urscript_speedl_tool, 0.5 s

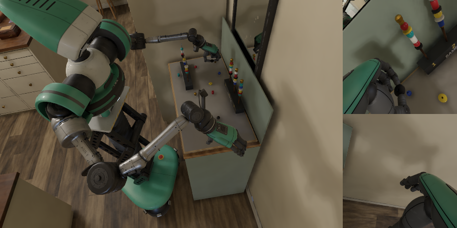R 92 707 391, 0 100 0, 97 0 -23, 96, tips 15 -12 123, 21 106 124, 4 106 125, -13 107 122, -28 104 102. L 128 907 1092, 4 100 -1, -100 4 7, 10, tips 17 -27 106, 18 -62 108, 7 -44 69, -10 -41 61, -22 -40 56. Base. Camera 1865, -11 78 61, 99 14 0

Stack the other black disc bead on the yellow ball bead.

speedl(in_tool([0.000, 0.000, 0.000, 0.00, 0.00, 0.00]), a=5) # right
rq_move(0) # right
set_thumb([0.000, 0.000, 0.000]) # right
set_index([0.000, 0.000, 0.000]) # right
set_middle([0.000, 0.000, 0.000]) # right
set_ring([0.000, 0.000, 0.000]) # right
set_little([0.000, 0.000, 0.000]) # right
speedl(in_tool([-0.037, 0.190, -0.139, 0.00, 0.00, 0.00]), a=5) # left
rq_move(234) # left
set_thumb([0.000, 0.000, 0.000]) # left
set_index([0.000, 0.000, 0.000]) # left
set_middle([0.000, 0.000, 0.000]) # left
set_ring([0.000, 0.000, 0.000]) # left
set_little([0.000, 0.000, 0.000]) # left
set_base([0.000, 0.000, 0.000])
